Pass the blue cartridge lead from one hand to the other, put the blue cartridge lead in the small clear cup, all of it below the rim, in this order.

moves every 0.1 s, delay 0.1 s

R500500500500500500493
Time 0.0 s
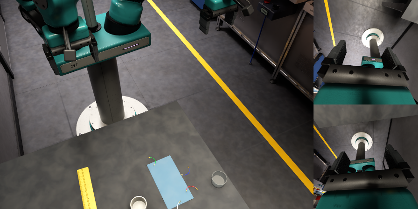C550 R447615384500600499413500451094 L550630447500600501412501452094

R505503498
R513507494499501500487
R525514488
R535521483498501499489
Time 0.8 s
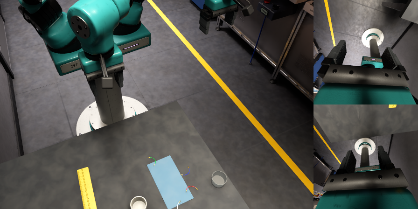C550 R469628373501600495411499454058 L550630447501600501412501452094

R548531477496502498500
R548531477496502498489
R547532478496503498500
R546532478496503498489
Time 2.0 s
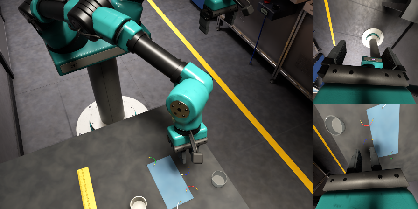C550 R523670345508597476406499467024 L550630447500600501412501452094

R504509497
R502504498499500500500
hold
R501501500
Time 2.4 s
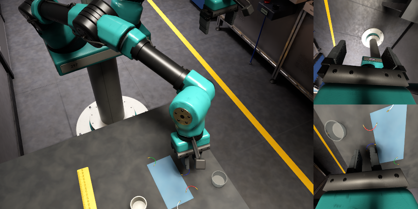C550 R524674343509596474405500467024 L550630447500600501412501452094

R500500500
hold
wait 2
R501508498500502500497
R501515495500503500493
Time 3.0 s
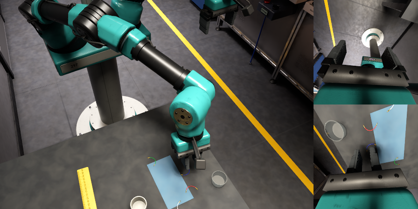C550 R524674343509596474405500467024 L550630447500600501412501452094

R501518495500502500500
R500516497500501500496
R500513498500501500500
R500509499
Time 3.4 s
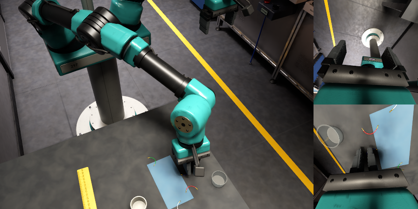C550 R525681342508596474404500470013 L550630447500600501412501452094

R500505500
hold
hold
R500502500500500500488
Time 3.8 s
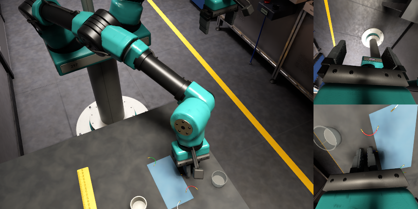C550 R525683341508596474404500471013 L550630447500600501412501452094

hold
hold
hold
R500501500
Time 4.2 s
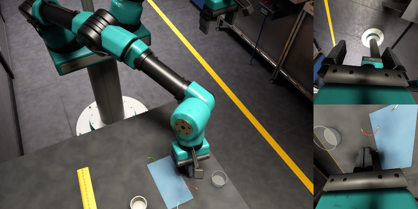C550 R525683341508596474404500471001 L550630447500600501412501452094

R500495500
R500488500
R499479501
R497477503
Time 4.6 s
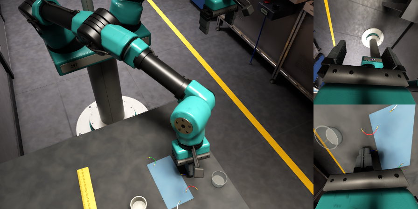C550 R525681341508596474404500471001 L550630447500600501412501452094

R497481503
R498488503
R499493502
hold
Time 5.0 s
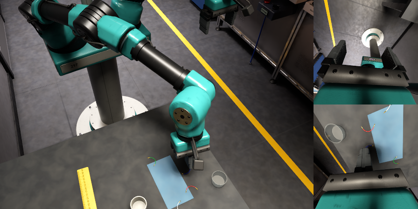C550 R524673343508596474404500471000 L550630447500600501412501452094

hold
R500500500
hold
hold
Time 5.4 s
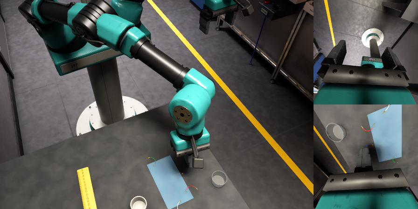C550 R524672343508596474404500471000 L550630447500600501412501452094

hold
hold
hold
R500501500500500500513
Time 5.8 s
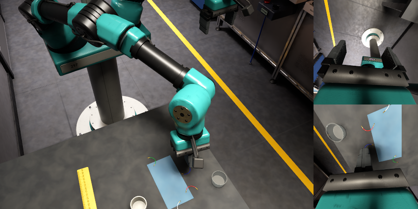C550 R524672343508596474404500471000 L550630447500600501412501452094

R502506500500499500500
R504512499500498500500
R504517499500497500500
R504519499500497500500
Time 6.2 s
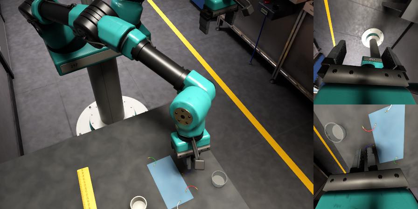C550 R524674343508596474405500470013 L550630447500600501412501452094

R503518500500498500500
R502513500500499500500
R500508499
R500507500
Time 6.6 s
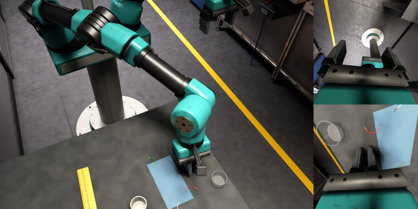C550 R526682342509596474406500467013 L550630447500600501412501452094

R500504500
hold
hold
R500502500500500500497
hold
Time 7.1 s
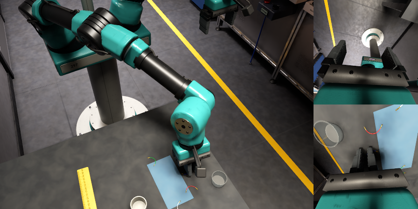C550 R526683342509596474406500466013 L550630447500600501412501452094

R500502500500500500497
hold
R500502500500500500497
hold
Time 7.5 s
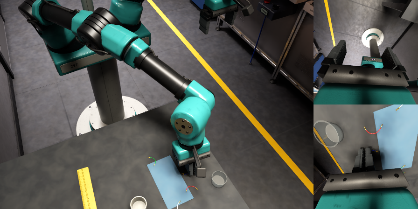C550 R526683342509596474406500466005 L550630447500600501412501452094

hold
hold
hold
R500500500
R500498501
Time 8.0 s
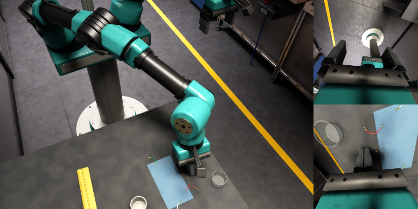C550 R526683342509596474406500466001 L550630447500600501412501452094

R498494505
R495491510
R491486517
R489483523
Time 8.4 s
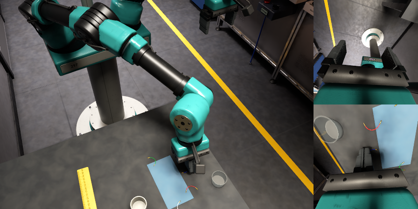C550 R525682344509596474406500466001 L550630447500600501412501452094

R490481522
R491483518
R493487513
R496490509
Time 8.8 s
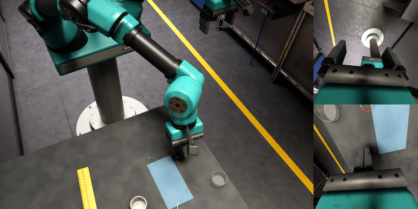C550 R521674353509596474406500466001 L550630447500600501412501452094

R499495504
hold
hold
hold
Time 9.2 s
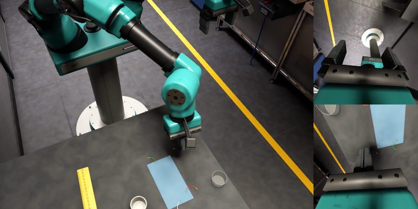C550 R520671356509596474406500466001 L550630447500600501412501452094

hold
hold
hold
hold
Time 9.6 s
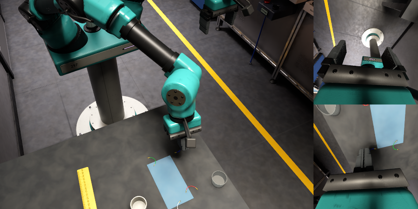C550 R520671356509596474406500466001 L550630447500600501412501452094

hold
hold
hold
hold
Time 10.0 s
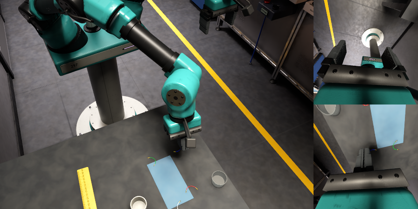C550 R520671356509596474406500466001 L550630447500600501412501452094

hold
hold
hold
hold
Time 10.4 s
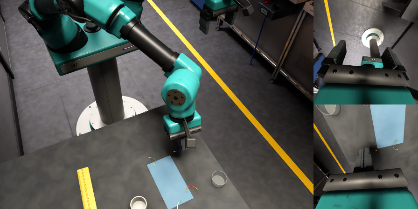C550 R520671356509596474406500466001 L550630447500600501412501452094

hold
hold
hold
hold
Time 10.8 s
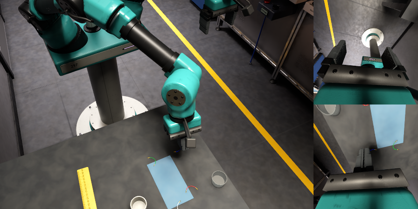C550 R520671356509596474406500466001 L550630447500600501412501452094

hold
hold
hold
hold
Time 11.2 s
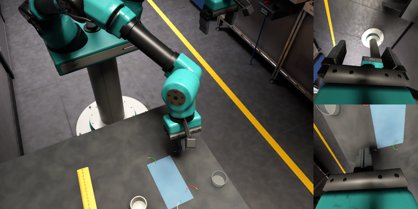C550 R520671356509596474406500466001 L550630447500600501412501452094

R499499500500499500500 L500500499500500500493
R498496502501493499500 L498502492499500502500
R496493504502486499500 L496504482498500504488
R495491506504477497500 L493506470497499506500
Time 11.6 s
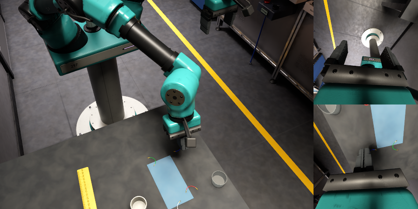C550 R519670356511596475407501462001 L550630446499600500412499452087

R494489507505469495500 L490507461495499508489
R493488507504465493500 L488509455494499509500
R493489508503464492500 L488510453494499510489
R493490508501465491500 L488510453494500511500
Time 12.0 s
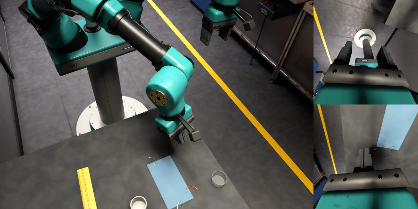C550 R517666359525596488432509428001 L546633430488599494414487451067

R493489508500464489500 L487510452493499512490
R492490508498465487500 L486510453493499512500
R492491507497466485500 L485511453493499513500
R492491507495466484500 L485511453492499514490
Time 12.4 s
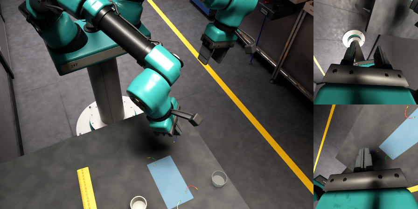C550 R513662363542591505479514403001 L540638410472595485418468452049

R491492507493467482500 L484512453491499514500
R491492507492468480500 L482512454491499515489
R490493507491469479500 L481512455491498517500
R491494507489469477500 L480512456490498519494
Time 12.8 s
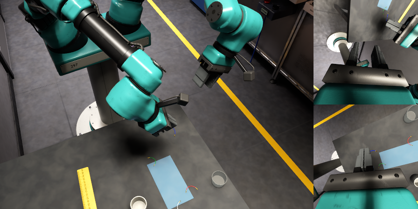C550 R510658366558579520530502405001 L532643390453584474428446456030

R490494507488472476500 L479511460489499520500
R490495505488475476500 L479512464490499520500
R491496505489479478500 L480511472491499517500
R492498504490484482500 L483509480493499513500
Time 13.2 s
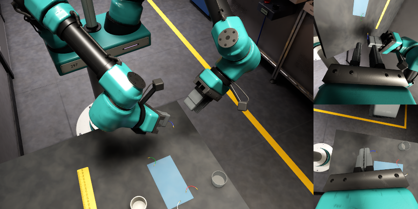C550 R506655369571562534562470428001 L522648372432563463448423464024

R495499503493489487500 L488506488496499508500
R497499502496493492500 L492505493498500504500
R498500501498497496500 L496503497
L498501499
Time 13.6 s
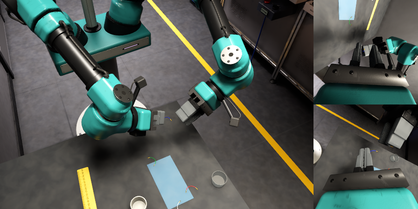C550 R504655371575552541565449444001 L516651366425551459459414469024

R500500500 L499501500
R500500500500499500500
R500500500 L500500500
hold
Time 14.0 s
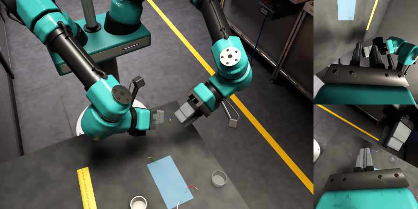C550 R503655371575551541565448445001 L516652365424551459459414469024

hold
hold
hold
hold
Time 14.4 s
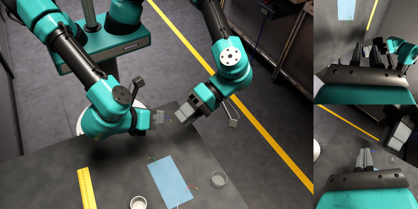C550 R503655371575551542566448446001 L516652365424551459459414469024

hold
hold
hold
hold
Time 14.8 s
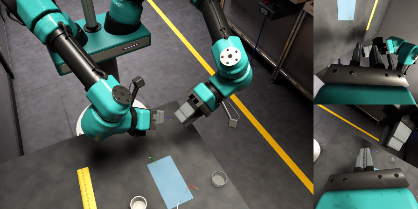C550 R503655371575551542566448446001 L516652365424551459459414469024

hold
L496502501498497499500
L493504501497494498496
L491504500497494498500
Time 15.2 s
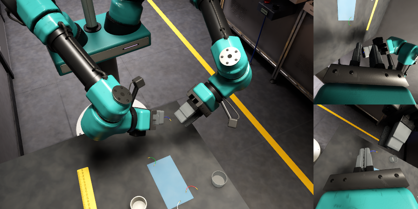C550 R503655371575551542566448446001 L516652365425551458459414469024

L491506498498496499496
L492505497499497499496
L495503497
L498501498500500500497
